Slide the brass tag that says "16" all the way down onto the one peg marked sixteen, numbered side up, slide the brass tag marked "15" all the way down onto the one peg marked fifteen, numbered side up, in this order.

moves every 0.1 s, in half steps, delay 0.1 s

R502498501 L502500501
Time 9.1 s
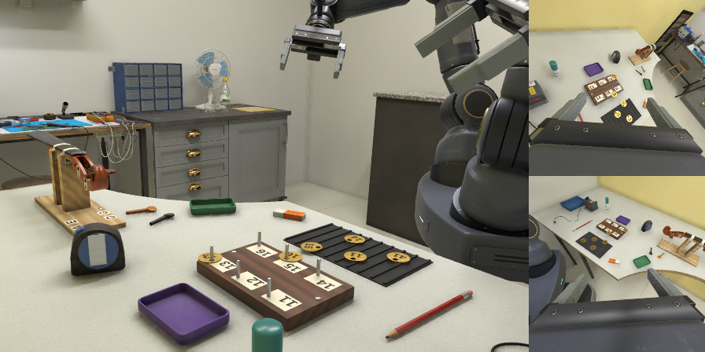C514 R523504506480563425402487515110e610447558 L547499381423561519499469595110e620443440

L493508505497508501500
L480524513495520502493
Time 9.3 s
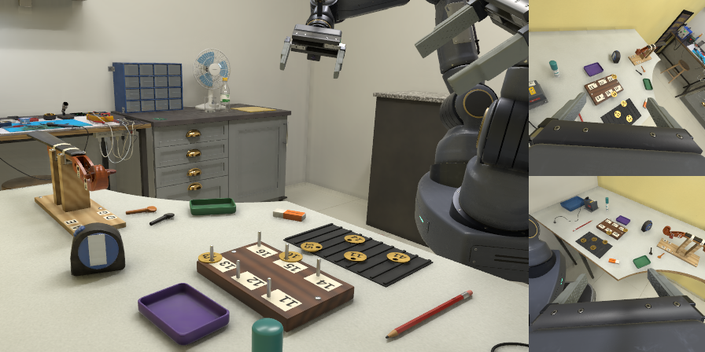C514 R523504506480563425402487515110e610447558 L547499381423561519499469595110e620443440

R501500498 L467540517492530503500
L461548521492536503491
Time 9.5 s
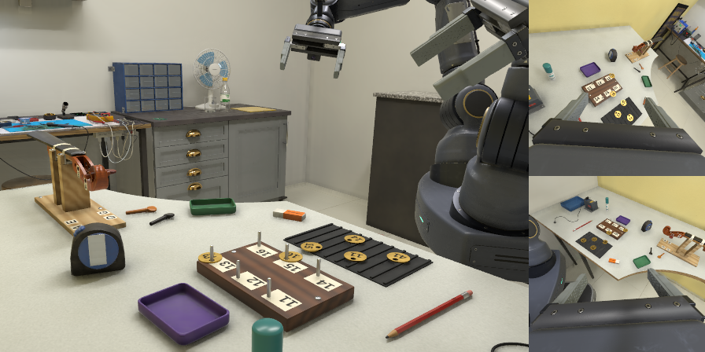C514 R523504506480563425402487515110e610447558 L545502383425561524507471595103e620443438

L458552526489538504500
L458552526489538504492
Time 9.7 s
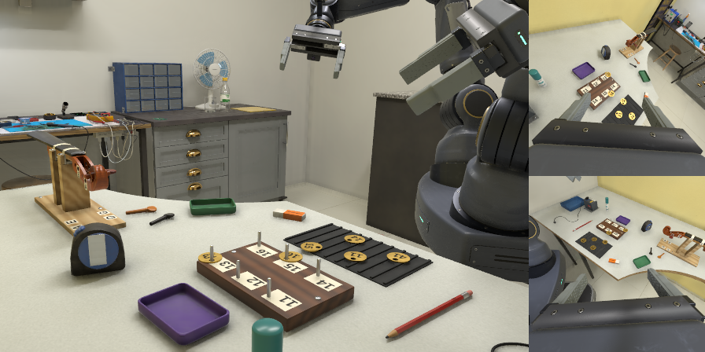C514 R523504506480563425402487515110e610447558 L540507385428561532520474594094e618442431

L461550525489538504500
L461550525489540504491
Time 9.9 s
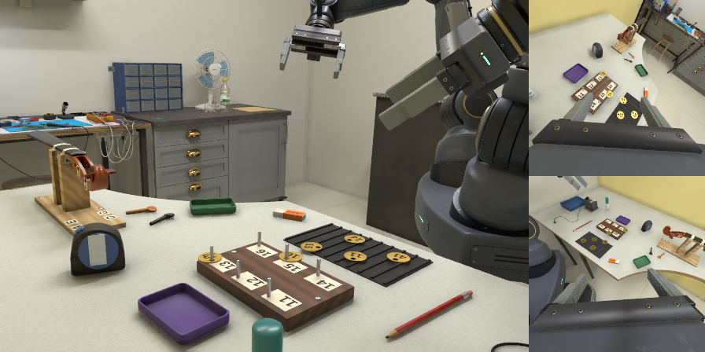C514 R523504506480563425402487515110e610447558 L536513388432562539533478592086e616442425

L461552525489538504500
L459552524489538504491
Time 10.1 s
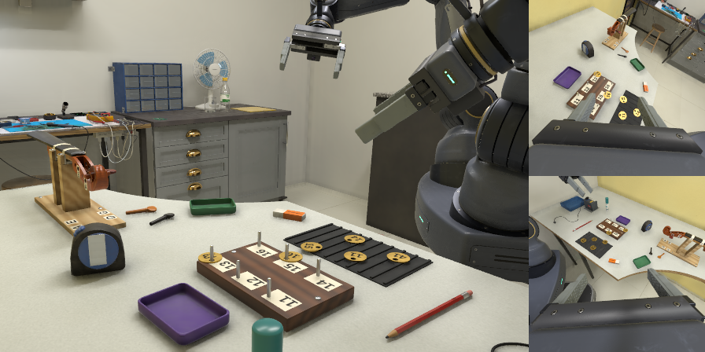C514 R523504506480563425402487515110e610447558 L531518390437563546546482587077e612442418

L462552523489538504500
L462552523489538504491
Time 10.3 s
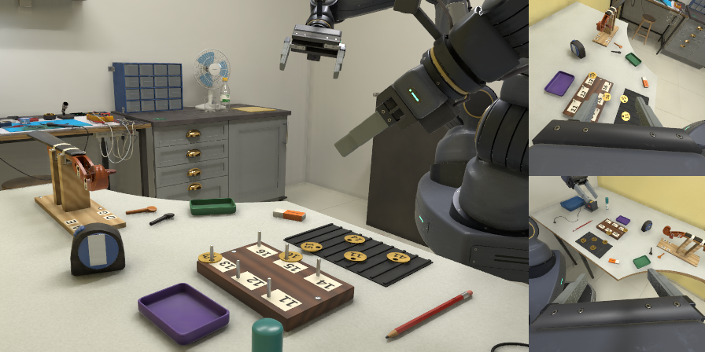C514 R523504506480563425402487515110e610447558 L527524393443564552558486580068e607443411

L464552523489538504500
L464556523489540504492
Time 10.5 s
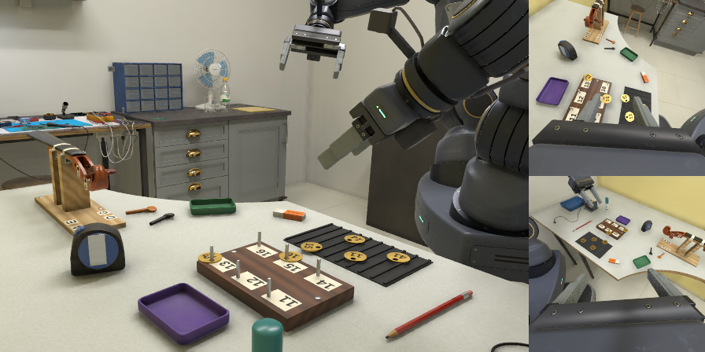C514 R523504506480563425402487515110e610447558 L523529395450565557568490572059e601444405

L467558522489538504500
L470558521489538504500
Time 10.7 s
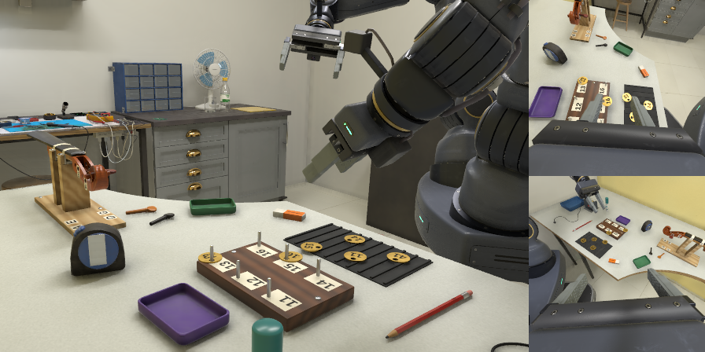C514 R523504506480563425402487515110e610447558 L519535397458567561578493562051e595447400

L470558521489540504500
L473560518489538504500
